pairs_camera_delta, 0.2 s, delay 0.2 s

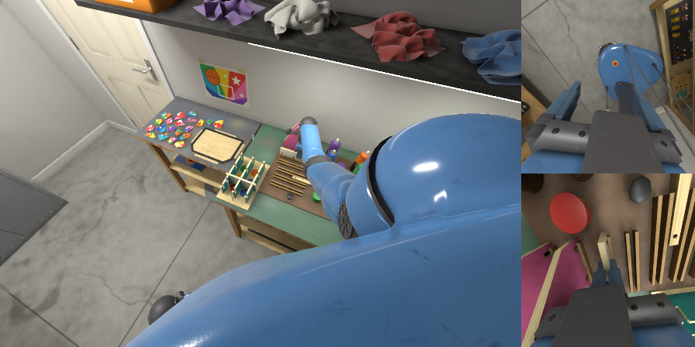R 214 -101 1036, 0 53 85, -41 77 -48, 8. L -261 494 701, 0 53 85, 86 -43 27, 94. Base. Head -28 58. Camera 1741, 0 -53 -85

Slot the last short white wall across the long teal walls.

R: position x=-3 y=-13 z=-26 grip=-8 | base forward=+0 left=+0 turn_left=+0.0 | head pan=-0.1 tilt=+0.0
